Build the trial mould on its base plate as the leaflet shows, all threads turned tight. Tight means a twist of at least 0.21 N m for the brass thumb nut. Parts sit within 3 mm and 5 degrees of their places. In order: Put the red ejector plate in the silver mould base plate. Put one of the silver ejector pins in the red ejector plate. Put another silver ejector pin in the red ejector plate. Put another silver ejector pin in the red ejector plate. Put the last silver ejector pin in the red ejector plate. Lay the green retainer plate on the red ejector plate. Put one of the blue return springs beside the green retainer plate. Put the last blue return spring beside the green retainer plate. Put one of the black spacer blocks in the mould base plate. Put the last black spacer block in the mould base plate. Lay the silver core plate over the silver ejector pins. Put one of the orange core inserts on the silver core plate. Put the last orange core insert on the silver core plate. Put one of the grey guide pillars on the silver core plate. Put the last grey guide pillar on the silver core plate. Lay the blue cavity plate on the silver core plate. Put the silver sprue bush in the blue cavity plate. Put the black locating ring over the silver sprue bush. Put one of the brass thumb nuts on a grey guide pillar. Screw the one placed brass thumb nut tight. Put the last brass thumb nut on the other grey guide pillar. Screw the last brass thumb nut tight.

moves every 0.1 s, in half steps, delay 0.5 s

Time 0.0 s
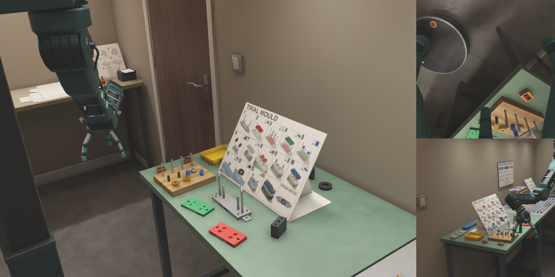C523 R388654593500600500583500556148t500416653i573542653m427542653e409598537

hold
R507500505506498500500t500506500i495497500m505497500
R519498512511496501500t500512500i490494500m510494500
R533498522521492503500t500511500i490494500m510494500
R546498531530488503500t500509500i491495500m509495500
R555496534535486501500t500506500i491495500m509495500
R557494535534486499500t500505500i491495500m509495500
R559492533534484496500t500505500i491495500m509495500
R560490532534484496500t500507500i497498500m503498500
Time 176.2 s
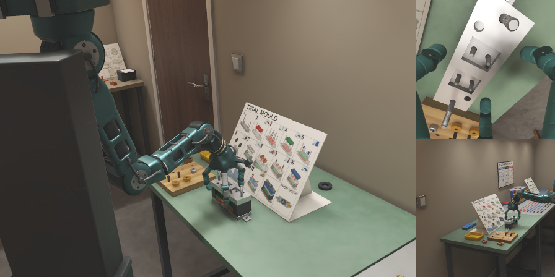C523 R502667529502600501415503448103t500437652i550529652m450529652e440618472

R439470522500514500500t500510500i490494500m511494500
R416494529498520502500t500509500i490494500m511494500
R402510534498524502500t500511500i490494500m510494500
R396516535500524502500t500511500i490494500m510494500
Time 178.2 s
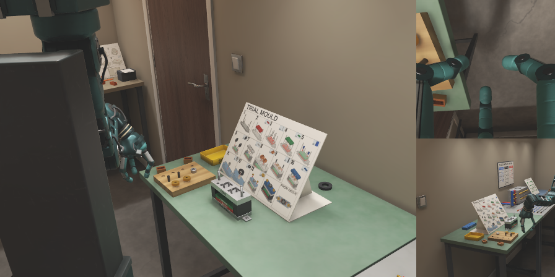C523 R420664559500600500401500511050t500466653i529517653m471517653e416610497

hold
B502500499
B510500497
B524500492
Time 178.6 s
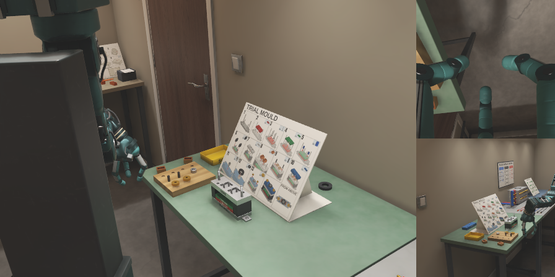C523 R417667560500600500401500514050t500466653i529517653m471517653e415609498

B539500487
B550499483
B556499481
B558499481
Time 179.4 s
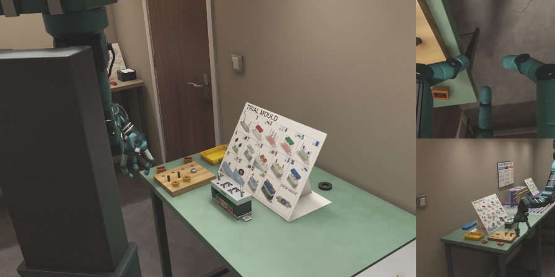C523 R425667578500600500402500519050t500466653i529517653m471517653e422609520

hold
hold
hold
hold
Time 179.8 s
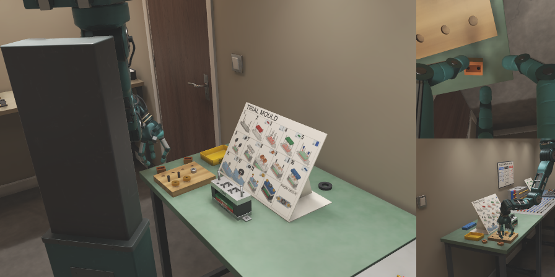C523 R438667603500600500403500524050t500466653i529517653m471517653e429609541

hold
hold
hold
hold
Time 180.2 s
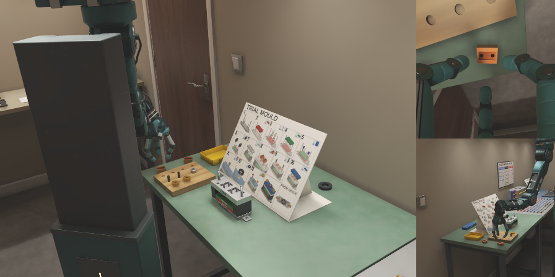C523 R438667604500600500403500524050t500466653i529517653m471517653e430609543

hold
R500508496
R500520498
R500526500
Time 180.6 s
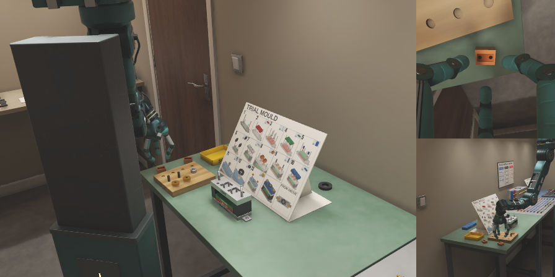C523 R438667604500600500403500524050t500466653i529517653m471517653e430609543

R500522500
R500512498
hold
hold
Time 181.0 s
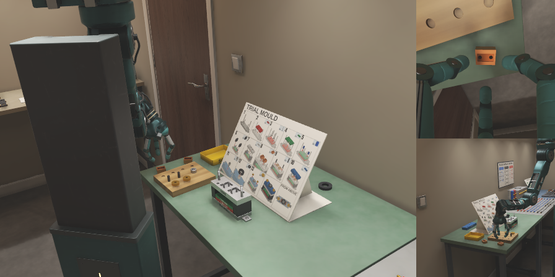C523 R438668603500600500403500524050t500466653i529517653m471517653e430609543

R500500500
R500502502
R500508502
R500516502500502500500
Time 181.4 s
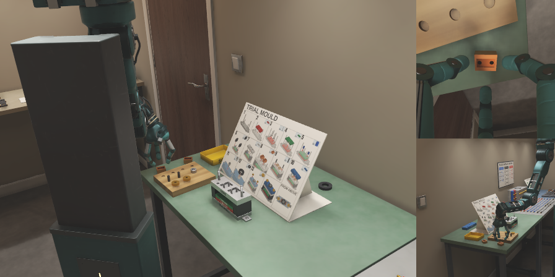C523 R438672603500600500403500524050t500466653i529517653m471517653e430609542

R500522502502504500500
R502526500
R502524500
R500520500
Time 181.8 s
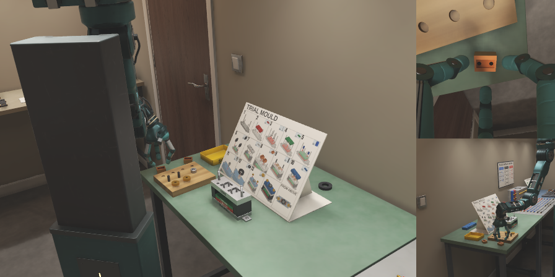C523 R438672603500600500403500524050t500466653i529517653m471517653e430609543

R500514502
R500510500
hold
hold
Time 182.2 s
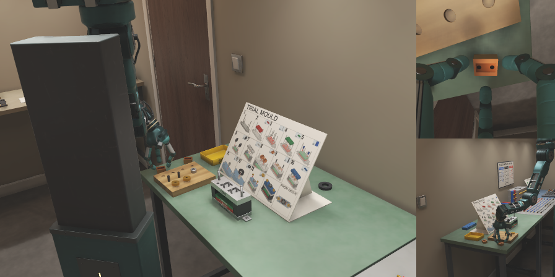C523 R438678604500600501403500526050t500466653i529517653m471517653e430609543

Rt500504500i497499500m503498500
R500500500t500506500i495497500m505497500
Rt500506500m505497500
Rt500506500i495497500m505497500
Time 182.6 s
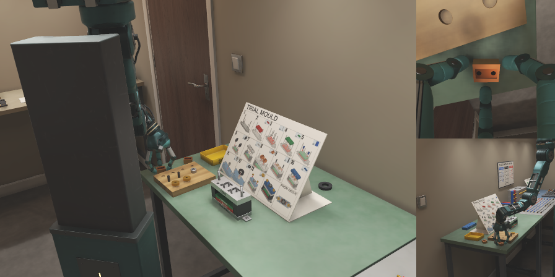C523 R438680604500600501403500526050t500466653i529517653m471517653e430608544

Rt500501500i500500499m505497500
Rt500501499i500500499m505497499
Rm505497500
Rt500503499m501499500
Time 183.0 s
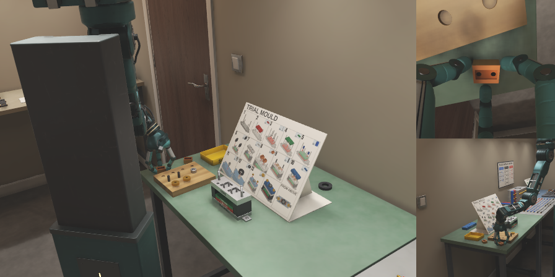C523 R438680604500600501403500526041t500472653i526515653m476514653e430608544

Rt500507498i493496498m506496497
Rt500512496i486492495m512493494
Rt500515494i481489492m516491491
R500494500
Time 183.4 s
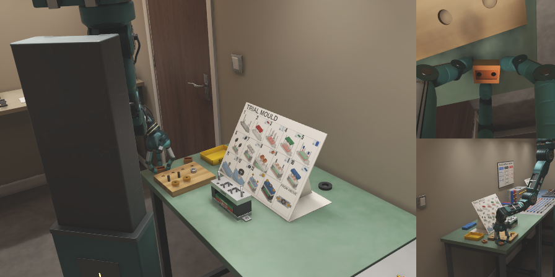C523 R438680604500600501403500526038t500472653i527515652m480511653e430608544

R500490500m514492493
R500482500m512493494
R500478500
R500482500
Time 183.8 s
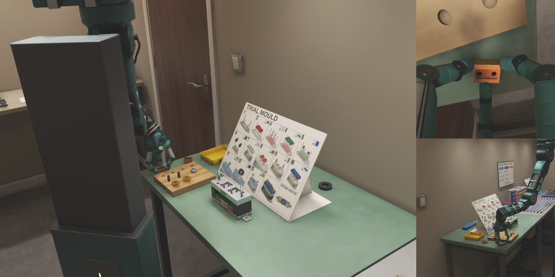C523 R438680604500600501403500526033t500474652i525515652m482510652e430608544

R500486500
R500490500
hold
Ri483489492m512494495
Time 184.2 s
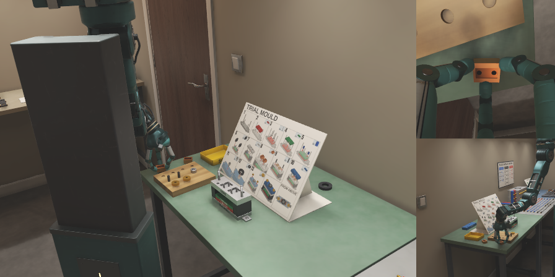C523 R438677604500600501403500526032t500474652i525514652m484509651e430609543

Ri483489492m511494495
R502496498i483488492
R506482492500500498500i483488492m512494494
R516466482i483488492m512494494
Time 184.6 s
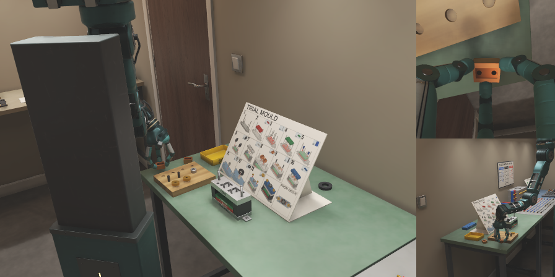C523 R438675604500600501403500526032t500474652i525514652m484509651e430609543

R538460458504498494500i483488492m512494494
R560462436506496492500i484488492m512495494
R568464424506494490500i484488492m512495494
R568464424506494490500i484488492m512495495
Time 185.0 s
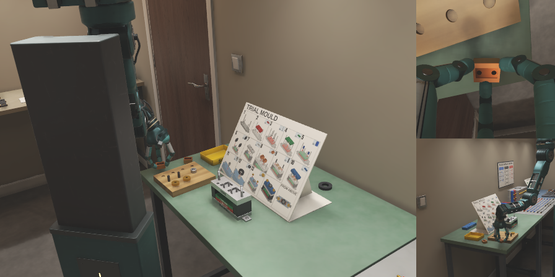C523 R439674603500600501403500526032t500474652i525514652m484509651e430610542

R568464426506494490500i484487492m512495495
R568466428506494488500i484487492m512495495
R568466428504496488500t501514495i484487492m512495494
R568464428504496488500t501514495i484487492m512495494
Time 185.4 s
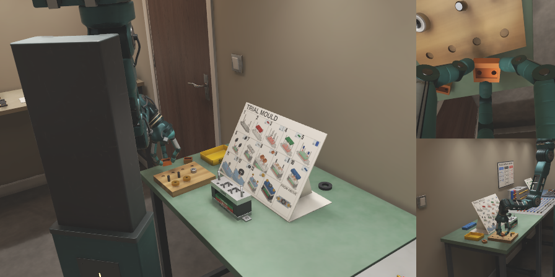C523 R450665591505600504403504523032t500474652i525514652m484509651e434616527

R568464428506496490500i484487491m512495494
R568464426506494490500t501514494i484487491m511495494
R568466426504494488500t501514494i484487491m511495494
R568468426504496490500t501514494i485487492m511495494
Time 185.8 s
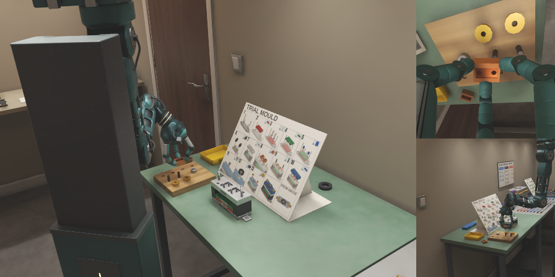C523 R465658575513599509403511520032t500474652i525514652m484509652e437620510

R568478428500494494500t501514495i485487493m511496495
R566488430494492498500t501514494i485487492m511496495
R566502432488490504500t501514494i485487492m511496495
R568512434484488510500t501514494i484486492m510496495
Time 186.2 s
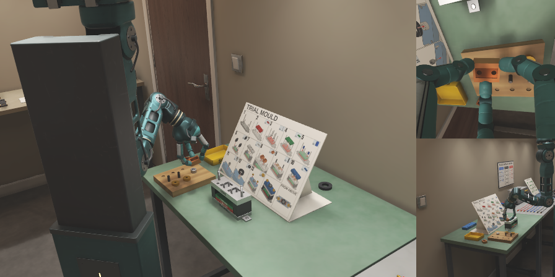C523 R480650559520597514403517516032t500474652i525514652m484509651e434620495

R568524436480488516500t501514494i484486492m510496495
R562530440478488518500t501514494i485487492m510496495
R550534452480490516500t501514494i485487492m510496495
R534532466486492510500t501514495i485487493m510496496
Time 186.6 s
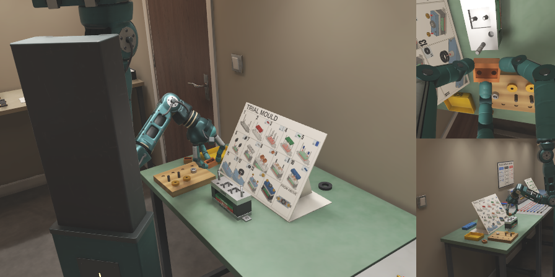C523 R494647543519597512402518510032t500475652i525514652m484509651e428620491

R516524482492496504500t501514495i485486492m510496496
R504514494t501514494i485486492m510497496
R498506500t501514494i484486492m510497496
R498502500500500500500t501514494i485486492m510497496
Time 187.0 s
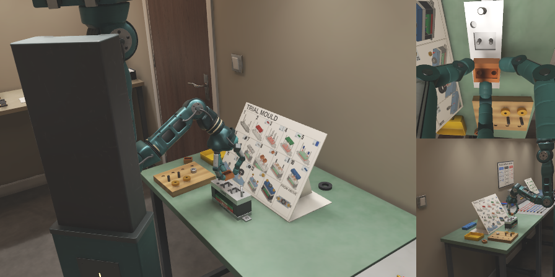C523 R507654530506600499400506500032t500475652i525514652m483510651e433620499

Rt501514494i485486492m510497496
Rt501514494i485486492m510497496
Rt501514494i485486492m510497496
Rt501514494i485486492m509497496
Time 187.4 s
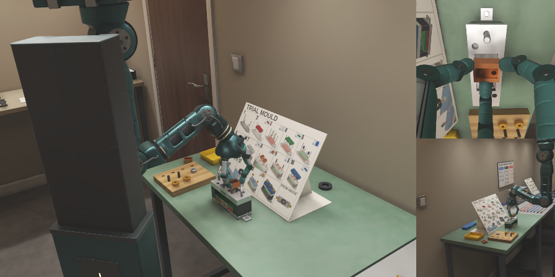C523 R509658528504600495400504498032t500475652i525514652m483510651e434620500

Rt501514494i485486492m509497496
R500500500t501514494i485486492m509497496
R502504498t501514494i485486492m509497496
R502508498t501514494i485486492m509497496
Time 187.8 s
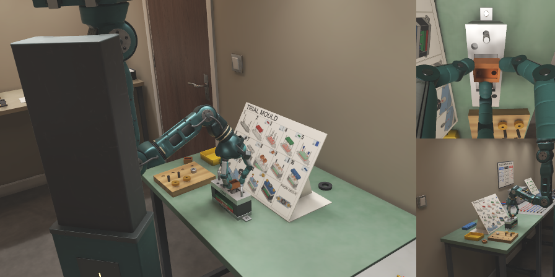C523 R509658528504600495400503498032t500475652i525514652m483510651e434620500

R500510500t501514494i485486492m509498496
R500508500t501514494i485486492m509498496
R500508500t501514495i485486492m509498497
R500510500t501514495i485485492m509498497
R500510500t501514494i485485492m509498497
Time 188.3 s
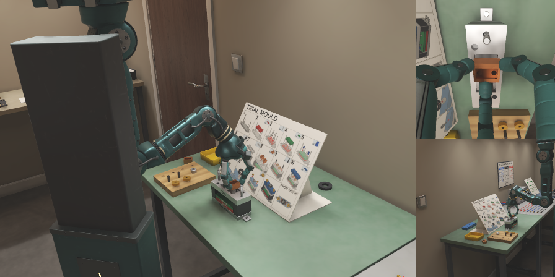C523 R510659527504600495400503498032t500475652i525514652m483510651e434620499

R500508500t501514494i485485492m509498496
R500508500t501514494i485485492m509498496
R500510500t501514494i485485492m509498496
R500508500t501514495i485485492m509498497
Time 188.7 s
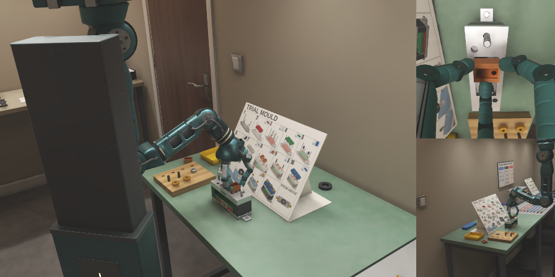C523 R510661528504600495400503498033t500474653i525514652m483510652e434620499

Rt501514494i485485492m509498497
Rt501514494i485485492m508499497
Rt501514494i486485492m508499497
Rt501514494i486485491m508499497
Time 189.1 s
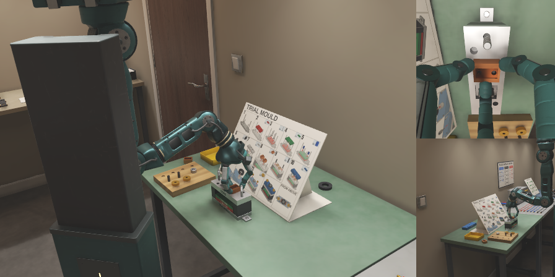C523 R510663528504600495400503498032t500475652i525514652m483510651e433620499

R500500500t501514495i486485492m508499498
Rt501514494i486484492m508499498
Rt501514494i486484492m508499498
Rt501514494i486484492m508499497
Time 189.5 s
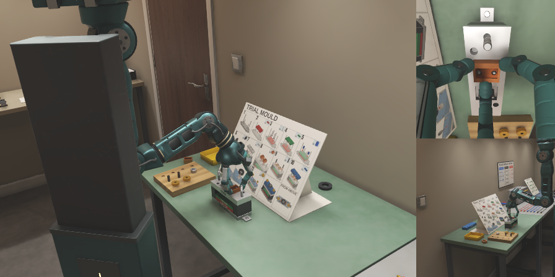C523 R510663528504600496400504498032t500475652i525514652m483510651e433620499

Rt501508497i491491496m505499499
Rt500501500i498498500m501500500
Rt500499500i501500500m499500500
Rt500499500i501501500m498501500
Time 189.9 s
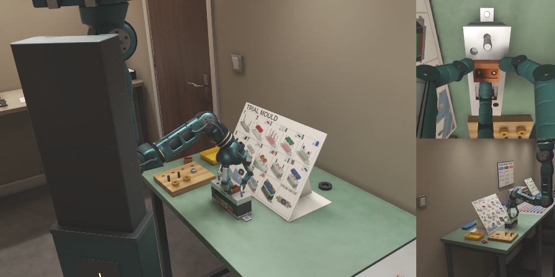C523 R510663528504600495400503498032t500475652i525514652m483510651e433620499

Rt500499499i501501499m497501500
Rt500498499i502501499m497502500
Rt500494500i505503500m490506501
Rt500495500m487507501
Rt500497500i503502501m487508502
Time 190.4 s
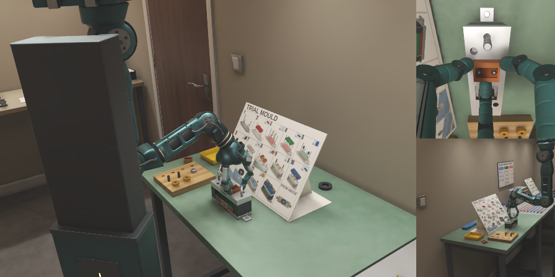C523 R510663528504600495400503498035t500472653i526515652m483510651e433620499

Ri500500501m489506502
R500496502i498499500m491505502
R498482502i497498500m498501501
R494464510502500498500m503498500
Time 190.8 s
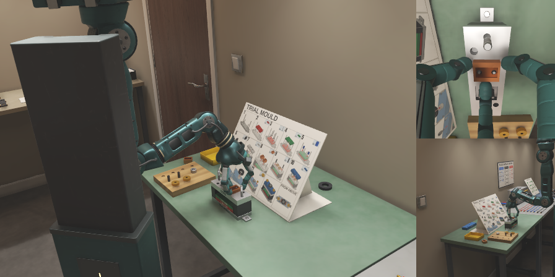C523 R510663528504600495400504498047t500467653i531518652m477514651e433620499

R486448526506502494500m505497499
R478444546510502490500
R468454564512502490500m502499500
R460472576510502490500
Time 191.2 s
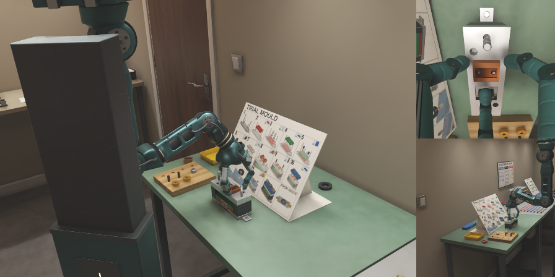C523 R509662528503600495400503498055t500467652i530518652m466519653e433620499

R458490584508502494500
R460504588
R460518588502502502500
R458526588500502506500
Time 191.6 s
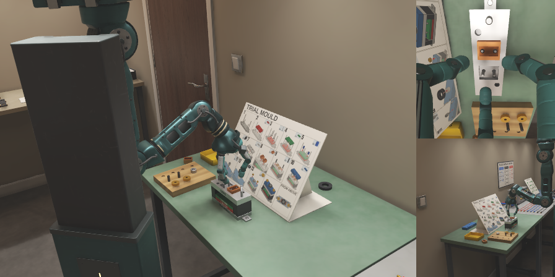C523 R506652535509600500400509499050t500467652i529517652m471517652e434620499

R458528590
R458528590498500506500
R458528588498500506500
R458528588498500506500
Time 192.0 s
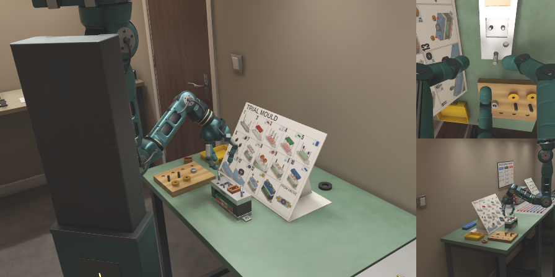C523 R497650554513599505401513501050t500467652i529517652m471517653e437620502

R458528590500500506500
R458528590500500506500
R458528588500500506500
R458526588498500506500
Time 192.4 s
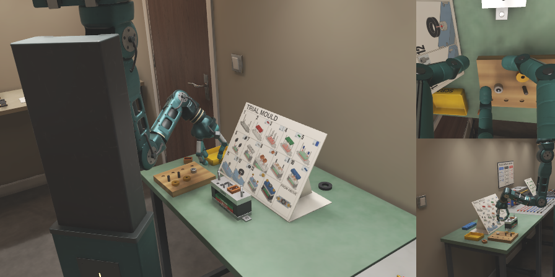C523 R488656573509599503400509501050t500467652i529517652m471517653e441619515

R458526590
R458528588500502504500
R460528584500502506500
R464524572
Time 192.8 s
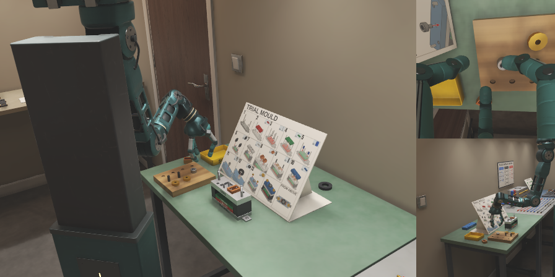C523 R479663593506600502400506502050t500467652i529516652m471517653e443615530

R474516550500500504500
R486510528
R494504512
R498500502500500500500
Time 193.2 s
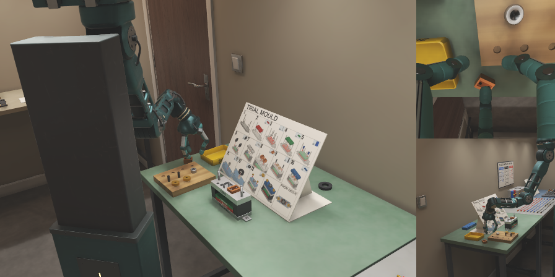C523 R470669612502600501400502503050t500467652i529516652m471517653e442605549

R500500498
hold
hold
hold
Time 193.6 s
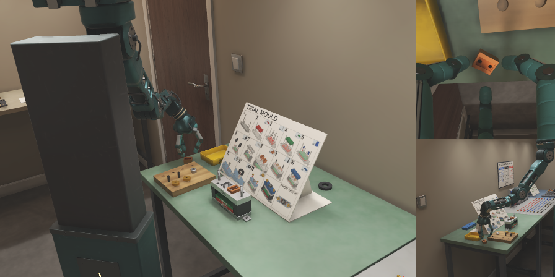C523 R465672622500600500400500503050t500467652i529516652m471517653e441597559

R502500500
hold
R502500500
hold
hold
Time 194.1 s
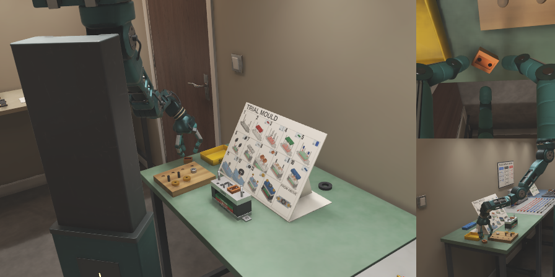C523 R465672622500600500400500503050t500467652i529516652m471517653e441597559

R500508502
R500516502
R500522502
R500526500
R500524500
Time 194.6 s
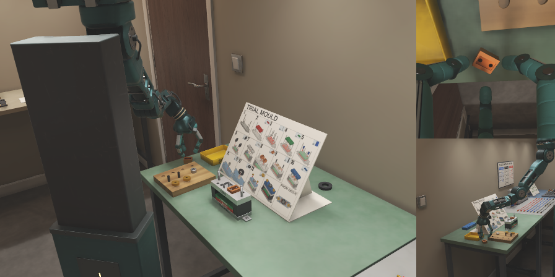C523 R465672622500600500400500503050t500467652i529516652m471517653e442597559

R500522500
R500514500
R500508500
R500504500
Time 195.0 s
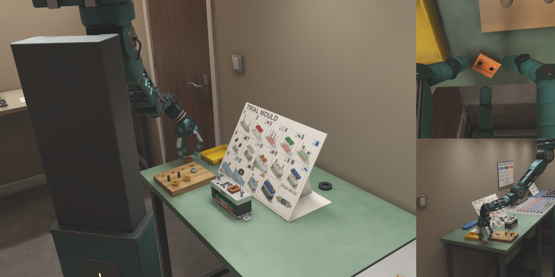C523 R465676623500600500400500503050t500467652i529516652m471517653e442595562

hold
hold
Rt500502500i498499500m503498500
Rt500505500i496498500m505497500
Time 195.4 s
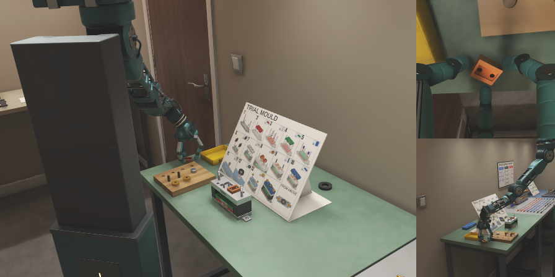C523 R465680622500600500400500503050t500467652i529516652m471517653e442591565

Ri496498500
Rt500505500i496498500m505497500
Rt500505500i496498500m505497500
Rt500505500i496498500m505497500
Rt500505500i496498500m502499500
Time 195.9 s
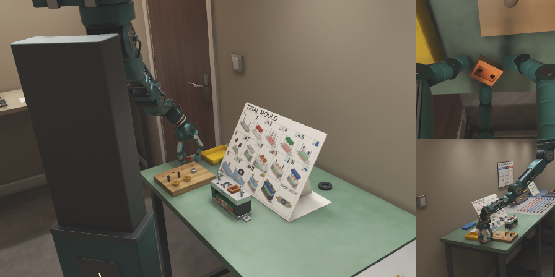C523 R465680623500600500400500503046t500469652i527516652m473515653e442591565

Rt500501500i499499500m502499499
Rt500504498i493496497m508495496
Rt500509496i487492494m515491493
Rt500512494i483490491m518490491
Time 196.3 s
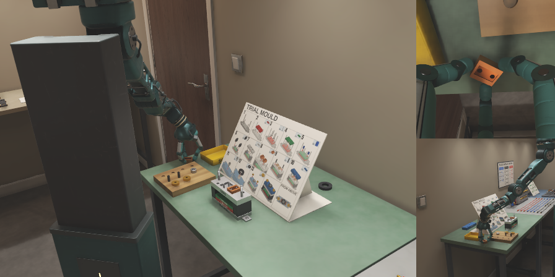C523 R465680623500600500400500503034t500475652i523513653m478513653e442591565

R500494500t500511495
R500488500
R500482502
R500478500
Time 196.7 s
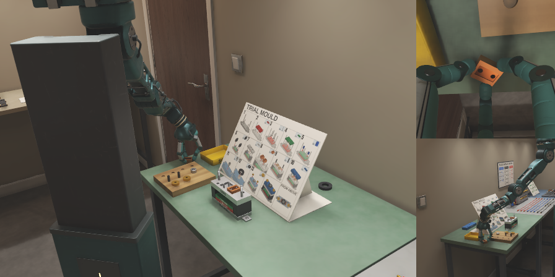C523 R465680622500600500400500503031t500477652i522513652m480512652e442591565

R500480500
R498486500
R500492500
hold
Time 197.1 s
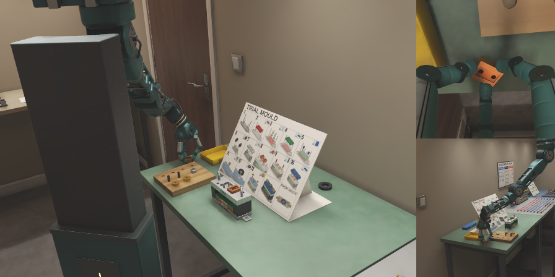C523 R465678623500600500400500503029t500479651i521512652m480512652e442593563

R500498500
hold
R500498498
R506484496500498500500
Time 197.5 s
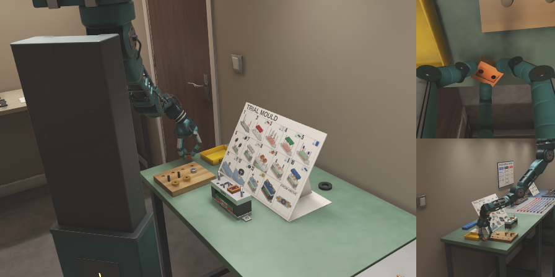C523 R465675622500600500400500503029t500479651i521512652m480512652e442596561

R514472490500494500500i483492492m518491491
R536472476500488500500i483492492m518491491
R556478458498482500500i483492492m518491491
R568480450498480500500t500509497i483492492m518491491
R570482448500480500500i483492492m518492491
